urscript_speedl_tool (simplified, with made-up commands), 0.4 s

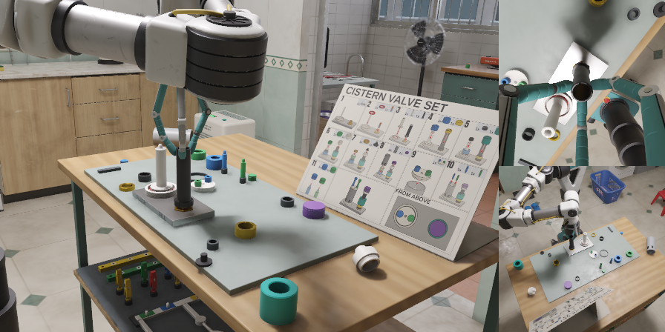R -130 285 962, 2 100 -2, -77 0 -64, 22, tips 0 -19 198, 17 9 199, -12 7 199. Base. Camera 1240, 1 31 95, 100 -3 0

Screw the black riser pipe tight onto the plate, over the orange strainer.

speedl(in_tool([-0.001, -0.006, 0.001, -0.07, -0.01, 2.08]), a=5)
rq_move(226)
set_thumb([0.000, 0.000, 0.000])
set_index([0.000, 0.000, 0.000])
set_middle([0.000, 0.000, 0.000])
set_base([0.000, 0.000, 0.000])
